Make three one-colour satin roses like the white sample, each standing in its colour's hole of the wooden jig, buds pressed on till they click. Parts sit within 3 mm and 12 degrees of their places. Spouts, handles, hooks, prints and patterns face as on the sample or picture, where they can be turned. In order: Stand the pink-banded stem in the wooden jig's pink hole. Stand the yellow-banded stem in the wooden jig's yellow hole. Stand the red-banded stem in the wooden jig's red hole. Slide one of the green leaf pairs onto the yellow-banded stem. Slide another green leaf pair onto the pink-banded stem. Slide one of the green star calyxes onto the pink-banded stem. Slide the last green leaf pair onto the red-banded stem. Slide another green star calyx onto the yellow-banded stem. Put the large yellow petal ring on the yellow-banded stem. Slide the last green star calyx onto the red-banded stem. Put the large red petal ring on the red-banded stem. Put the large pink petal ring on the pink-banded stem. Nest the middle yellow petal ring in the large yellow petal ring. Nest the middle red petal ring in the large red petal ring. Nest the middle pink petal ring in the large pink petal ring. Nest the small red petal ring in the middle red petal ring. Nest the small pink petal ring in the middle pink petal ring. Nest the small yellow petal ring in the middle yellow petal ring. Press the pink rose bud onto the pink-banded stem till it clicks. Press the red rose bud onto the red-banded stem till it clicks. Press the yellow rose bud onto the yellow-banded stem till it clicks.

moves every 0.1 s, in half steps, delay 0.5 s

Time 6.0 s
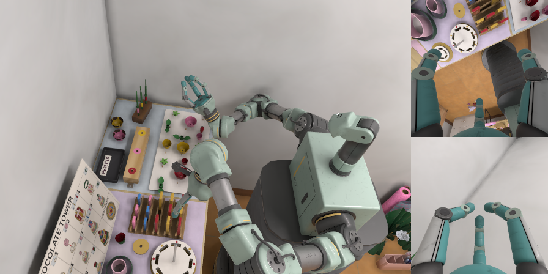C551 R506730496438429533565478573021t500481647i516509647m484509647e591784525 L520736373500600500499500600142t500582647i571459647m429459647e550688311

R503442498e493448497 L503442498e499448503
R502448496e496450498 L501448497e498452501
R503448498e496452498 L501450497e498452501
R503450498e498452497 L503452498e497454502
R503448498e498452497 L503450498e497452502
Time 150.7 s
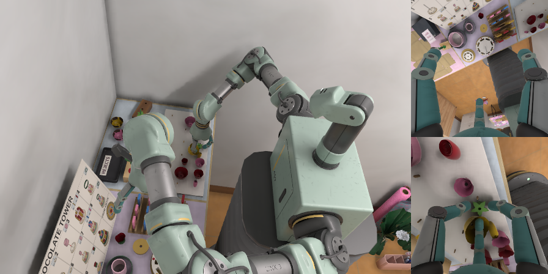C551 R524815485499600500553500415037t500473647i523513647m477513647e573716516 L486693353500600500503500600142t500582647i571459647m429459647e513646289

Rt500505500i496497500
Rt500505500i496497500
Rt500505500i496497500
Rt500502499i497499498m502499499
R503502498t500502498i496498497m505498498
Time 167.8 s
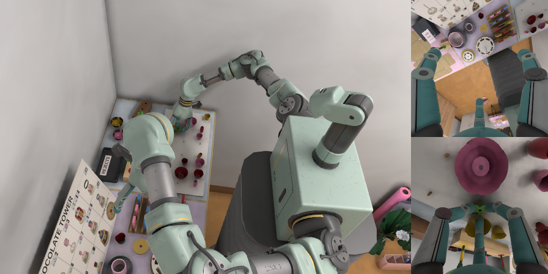C551 R499814508483598487512489401024t500482647i517510647m481511646e569718514 L486693353500600500503500600142t500582647i571459647m429459647e514646289

hold
hold
hold
hold
hold
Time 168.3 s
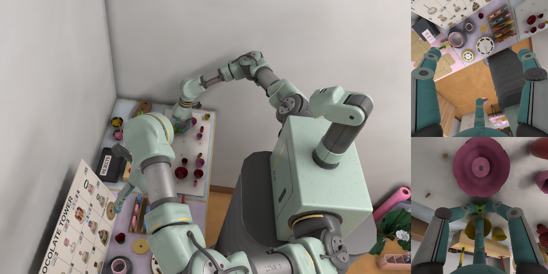C551 R499815508483598487512489401024t500482646i517510646m481511646e568719514 L486693353500600500503500600142t500582647i571459647m429459647e514646289

hold
R502496499
hold
hold
hold
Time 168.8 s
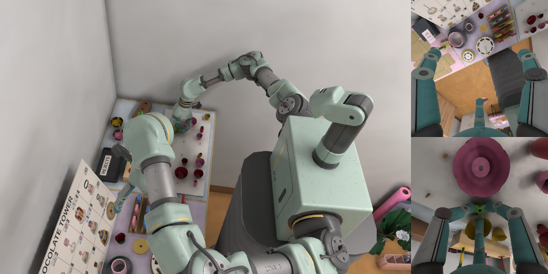C551 R499816508483598487512489401024t500482646i517510646m481511646e568719514 L486693353500600500503500600142t500582647i571459647m429459647e514646289

hold
hold
Rt500502499i498498499m501500499
Rt500501500i499499500
Rt500499500i501500500m499500500
Rt500498500i502501500m498501501
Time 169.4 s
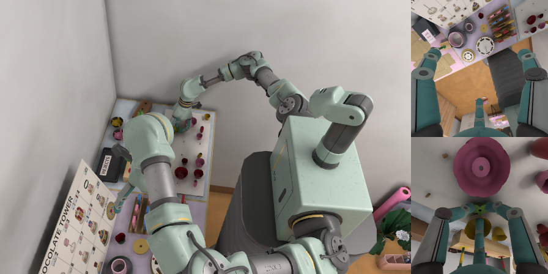C551 R499815508483598487512489401024t500482646i517510646m481511646e568719514 L486693353500600500503500600142t500582647i571459647m429459647e514646289

Rt500497500i503501500m497502501
Rt500496500i504502500m496503501
Rt500493500i504502500m496502500
Ri503502500m498501501
hold
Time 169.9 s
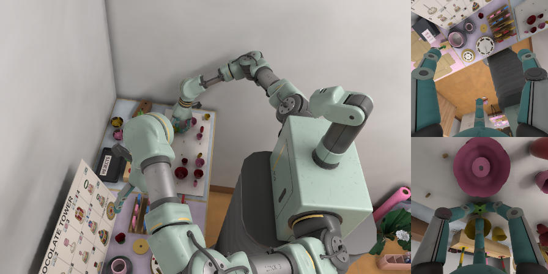C551 R499815508483598487512489401025t500481647i518511647m481511645e568719514 L486693353500600500503500600142t500582647i571459647m429459647e514646289

Rt500499500
hold
hold
hold
R503494498
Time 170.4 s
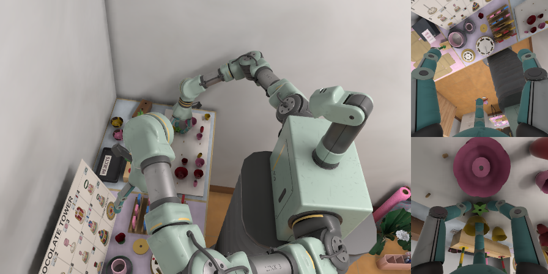C551 R499815508483598487512489401037t500473647i523513647m477513646e568719514 L486693353500600500503500600142t500582647i571459647m429459647e514646289

R503488498
R503476498
R500462497t500498500i502501500m498501500
R500450497502500499500t500490500i509506500m491505500
R500444497504500495500t500489500i510506500m490506500
R488450491509500488500
R470462480514500482500
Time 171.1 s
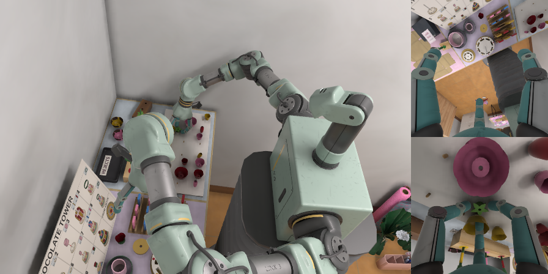C551 R499814508483598487512489401038t500473647i523513647m477513647e569718514 L486693353500600500503500600142t500582647i571459647m429459647e514646289

R456478470516500478500e423520472
R449488468516500478500
R459492475513500483500
R475494483508500491500
R492496493
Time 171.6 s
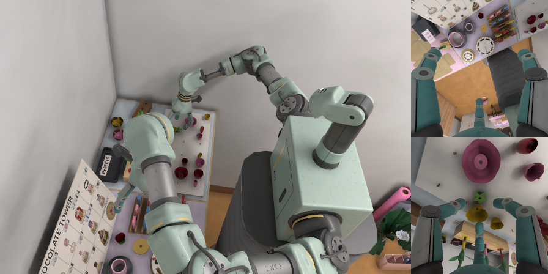C551 R498805507487599490512492401059t500462647i533519647m468519647e570714515 L486693353500600500503500600142t500582647i571459647m429459647e514646289

hold
hold
hold
hold
hold
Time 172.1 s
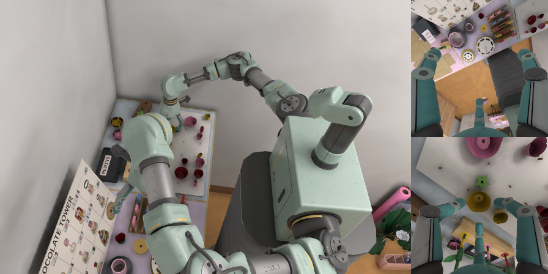C551 R489803502500600500511500401061t500462647i533519647m467519647e556718510 L485694353501600500503500600142t500582647i571459647m429459647e514646289

hold
R503500498
R504508499
R506524501
R506538501
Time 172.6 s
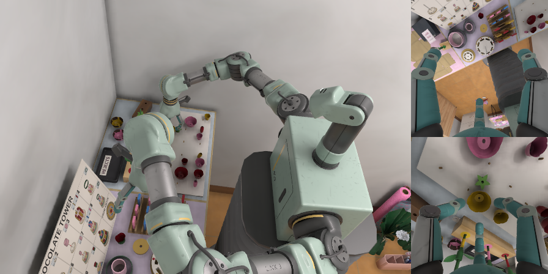C551 R489803502500600500511500401061t500462647i533519647m467519647e555718510 L486693353500600500503500600142t500582647i571459647m429459647e514646289

R503540500
R503532500t500501500i499499500m501499500
R502520499t500504499i495497499m505497499
R502510496t500503500i497498500m503499500
Rt500504500i495497499m505497499
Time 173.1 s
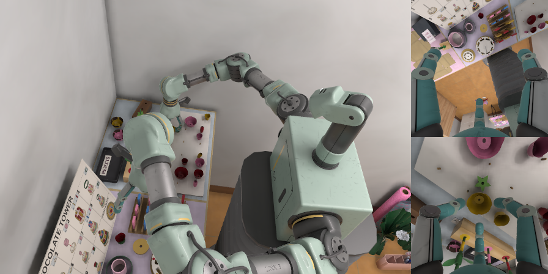C551 R490806503500600500511500401061t500462647i533519647m467519647e555719509 L486693353500600500503500600142t500582647i571459647m429459647e514646289

Rt500500501i500501500m499500500
Rt500499500i501501500m499500500
R502498499t500505500i496498500m504498500
Ri496497500m504498500
Rm504498500
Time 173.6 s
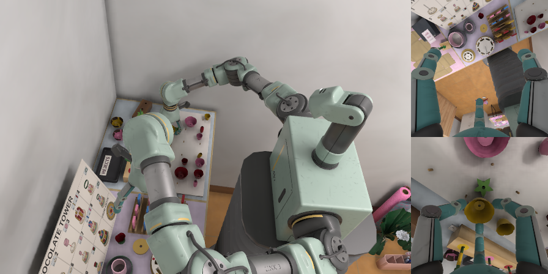C551 R490813503500600500511500401053t500465646i530517647m470517647e554723508 L486693353500600500503500600142t500582647i571459647m429459647e514646289

Rt500502499
Rt500503499i496497499m504497499
hold
Rt500503499
Ri496498499
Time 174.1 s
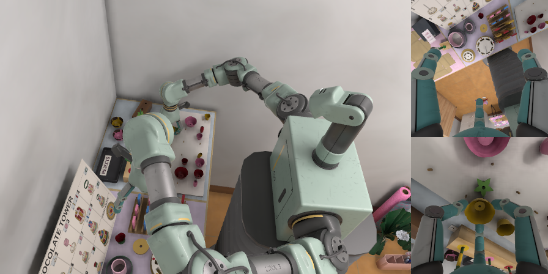C551 R489813503500600500511500401049t500468647i528517647m472517647e554723507 L486693353500600500503500600142t500582647i571459647m429459647e514646289

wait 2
R503494498
R503490498
R503482498
R502474499
R500464497
R498454497500502500500
R494440495500508500500
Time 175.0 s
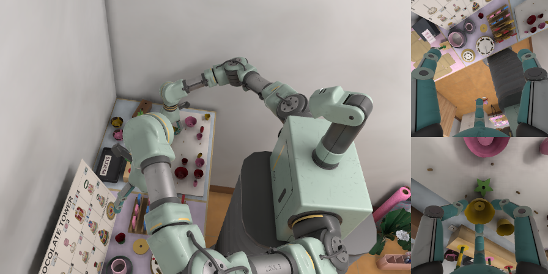C551 R490813503500600500511500401048t500468647i528516647m472516647e554723507 L486693353500600500503500600142t500582647i571459647m429459647e514646289

R488424497500514500500
R478406494500522500500
R468392491500528500500
R459384488500536500500
R451382487500540500500
